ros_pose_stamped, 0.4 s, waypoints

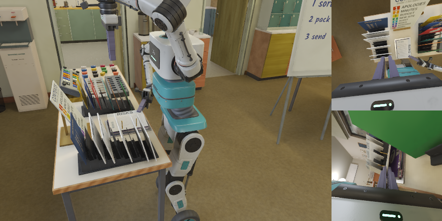R 215 -99 852, 49 86 -16, 2 -19 -98, 4. L 361 146 1267, 0 0 -100, 6 -100 0, 14. Base. Camera 425 1107 1540, -26 -83 -49, -96 29 3
right_pose: {position: {x: 0.2150, y: -0.0986, z: 0.8523}, orientation: {x: -0.745, y: 0.153, z: -0.204, w: 0.616}}
right_gripper: {position: 0.0044}
left_pose: {position: {x: 0.3610, y: 0.1459, z: 1.2670}, orientation: {x: -1.000, y: -0.031, z: -0.001, w: 0.002}}
left_gripper: {position: 0.0137}
base: {forward: 0.0000, left: 0.0000, turn_left: 0.000}

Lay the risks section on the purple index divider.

right_pose: {position: {x: 0.2151, y: -0.0985, z: 0.8523}, orientation: {x: -0.745, y: 0.152, z: -0.204, w: 0.616}}
right_gripper: {position: 0.0184}
left_pose: {position: {x: 0.3611, y: 0.1459, z: 1.2670}, orientation: {x: -1.000, y: -0.031, z: -0.001, w: 0.002}}
base: {forward: -0.0001, left: 0.0000, turn_left: 0.000}
